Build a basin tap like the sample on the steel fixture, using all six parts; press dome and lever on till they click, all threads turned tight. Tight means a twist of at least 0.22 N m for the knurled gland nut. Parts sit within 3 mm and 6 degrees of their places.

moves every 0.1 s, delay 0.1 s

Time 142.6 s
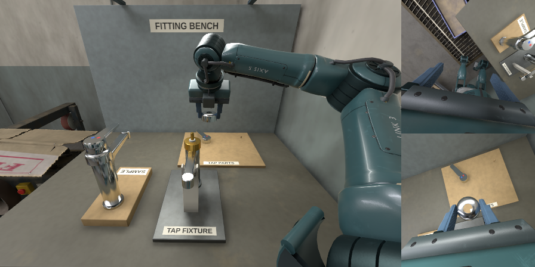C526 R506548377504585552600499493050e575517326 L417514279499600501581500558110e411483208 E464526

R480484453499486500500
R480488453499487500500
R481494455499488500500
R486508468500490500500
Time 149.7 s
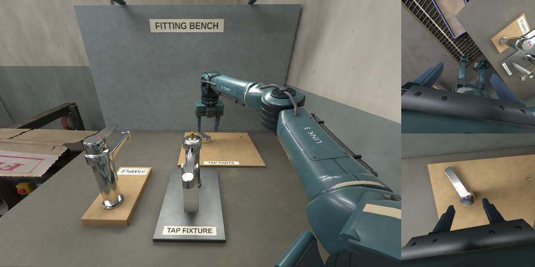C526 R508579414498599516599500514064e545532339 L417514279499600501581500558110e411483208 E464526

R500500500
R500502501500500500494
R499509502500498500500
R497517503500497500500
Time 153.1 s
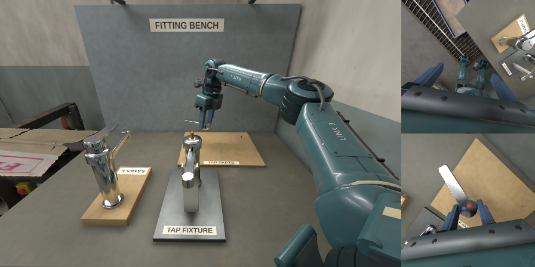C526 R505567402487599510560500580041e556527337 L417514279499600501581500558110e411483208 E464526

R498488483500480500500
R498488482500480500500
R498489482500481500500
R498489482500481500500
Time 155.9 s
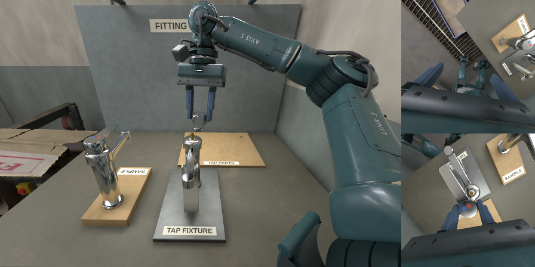C526 R499542350495599485405500531041e565516330 L417514279499600501581500558110e411483208 E464526

R494500495
R488501490
R487506489
R491510492
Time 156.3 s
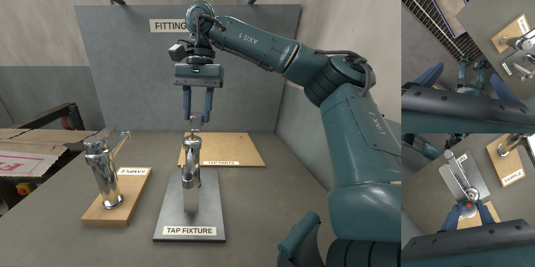C526 R496542348495599485405500531041e564516330 L417514279499600501581500558110e411483208 E464526

R496512496
R499512499
R500511500
R500509500
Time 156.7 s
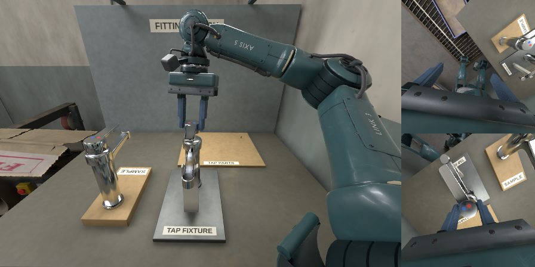C526 R494547346495599485405500531041e564517331 L417514279499600501581500558110e411483208 E464526

hold
hold
hold
R500503500
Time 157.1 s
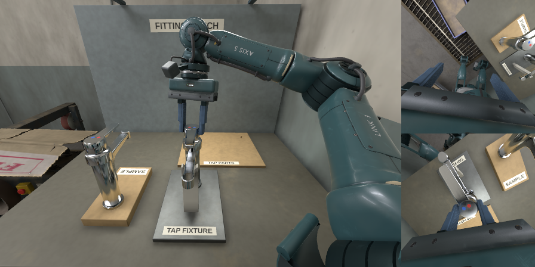C526 R494549346495599485405500531041e565518331 L417514279499600501581500558110e411483208 E464526

R500506500
R500508500
R500507500
hold
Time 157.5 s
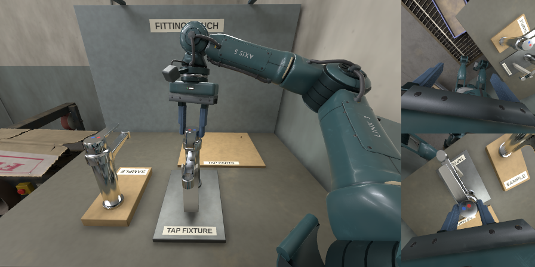C526 R494551346495599485405500531041e565519331 L417514279499600501581500558110e411483208 E464526

hold
hold
R500510499
R500514499
R500518500e503503500
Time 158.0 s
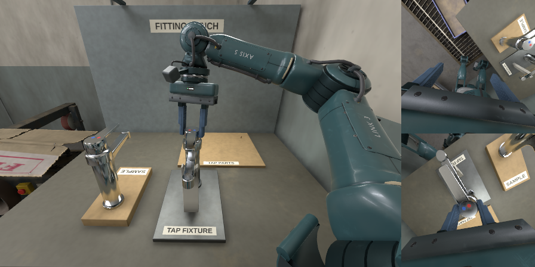C526 R494551346494599486405499531041e565519332 L417514279499600501581500558110e411483208 E464526

R500521500
R500520499
hold
hold
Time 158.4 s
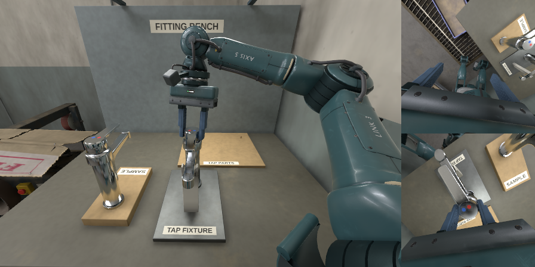C526 R494553346494599486405499531042e566519332 L417514279499600501581500558110e411483208 E464526

hold
R500508500
R500501500
R500495500
R501489500
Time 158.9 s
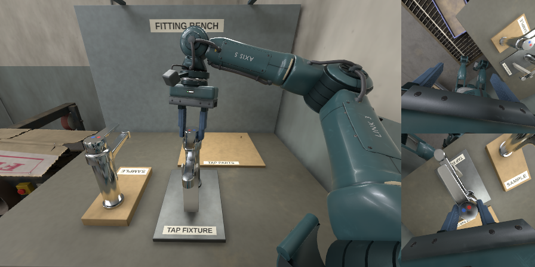C526 R494552346494599485405499531041e566519331 L417514279499600501581500558110e411483208 E464526

R501488499
hold
hold
hold
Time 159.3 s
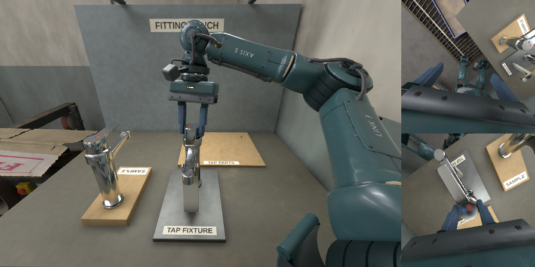C526 R494550346494599485405499531041e565518331 L417514279499600501581500558110e411483208 E464526

R500498503496500499500
R501500506493500500500
R501505504
R501509501
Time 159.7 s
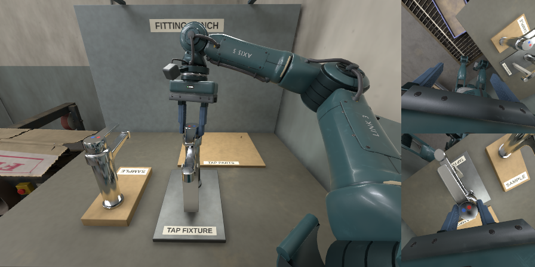C526 R494550347495598482405500531041e564519332 L417514279499600501581500558110e411483208 E464526

R500506498500500499500
R500502498
R500502498501500499500
R501502498502500499500
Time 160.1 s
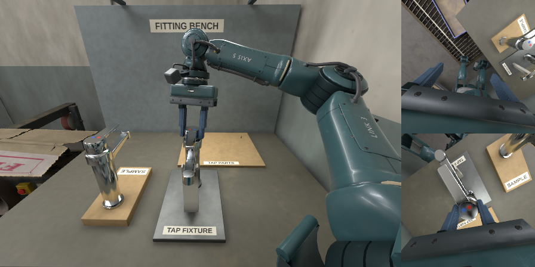C526 R494553347494598480405500531041e565520332 L417514279499600501581500558110e411483208 E464526

R501501498
hold
hold
hold
R501502500500500499525
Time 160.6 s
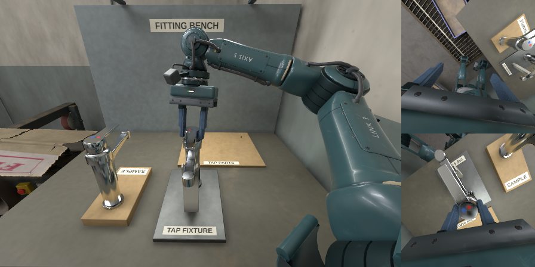C526 R494553346494598482405500531041e565520332 L417514279499600501581500558110e411483208 E464526

hold
R500500500
hold
hold
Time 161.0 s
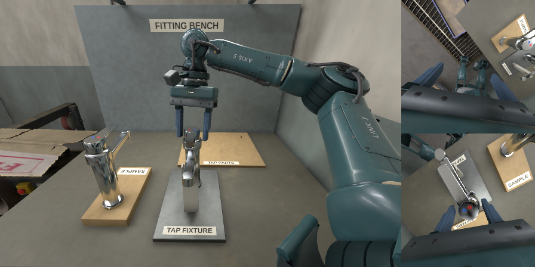C526 R494553346495598482405501531065e565520332 L417514279499600501581500558110e411483208 E464526

hold
R500495500
R500487500
R500477498
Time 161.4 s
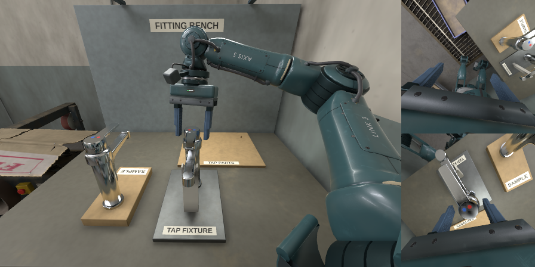C526 R494552346495598482405501531066e565520332 L417514279499600501581500558110e411483208 E464526

R500470495e495485494
R501465491
R501462486e495478489
R501465484e496478488
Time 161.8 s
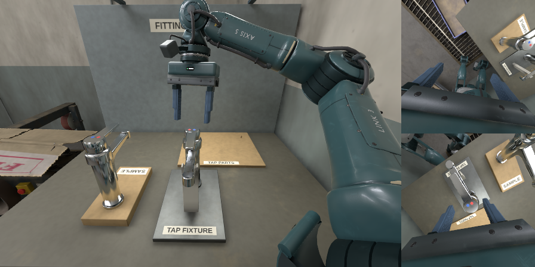C526 R494540344495598482405501531066e563514330 L417514279499600501581500558110e411483208 E464526

R501473487e497481489
R501483492e498487493
hold
R500499499
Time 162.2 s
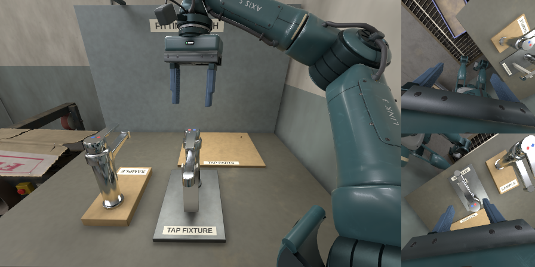C526 R494528339495598482405501531066e562507325 L417514279499600501581500558110e411483208 E464526

hold
hold
hold
hold
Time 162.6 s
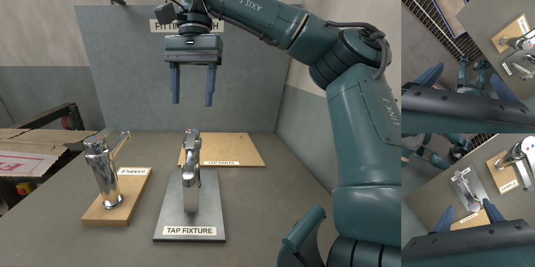C526 R494528339495598482405501531066e562506325 L417514279499600501581500558110e411483208 E464526

hold
hold
hold
hold
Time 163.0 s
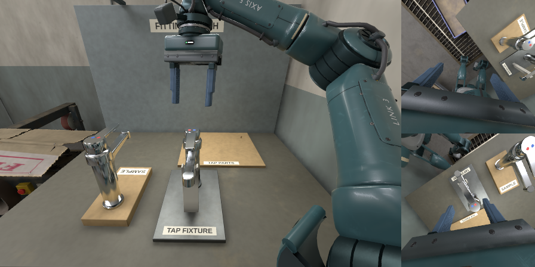C526 R494528339495598482405501531066e562506325 L417514279499600501581500558110e411483208 E464526

done
